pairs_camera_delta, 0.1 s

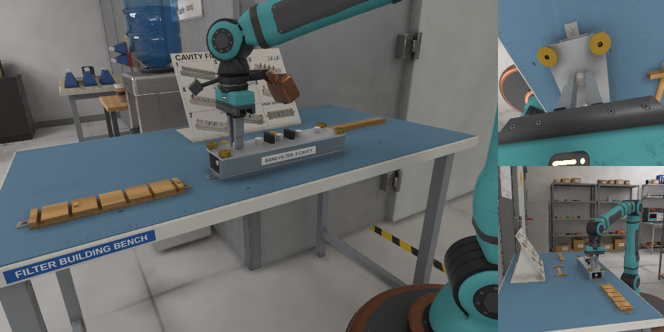R -29 -57 773, 4 93 36, -48 -30 83, 16. Camera 295, -4 -93 -36

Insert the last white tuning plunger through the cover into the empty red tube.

position x=+0 y=+1 z=+1 rotation rx=-0.1 ry=+0.0 rz=+0.0 grip=+13
